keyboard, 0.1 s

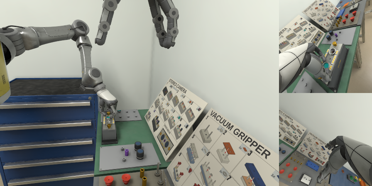R -10 11 341, 0 100 0, 98 0 19, 104, tips 9 -10 133, 25 112 135, 7 113 135, -11 113 131. L -152 432 847, 0 100 0, -88 0 48, 16, tips 16 -28 122, 19 -72 124, 7 -48 68, -11 -46 60. Base. Camera 509, 1 32 95, 100 -4 0

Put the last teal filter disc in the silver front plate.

L> r8 w1 e2 x1 thumb 0 -2 0
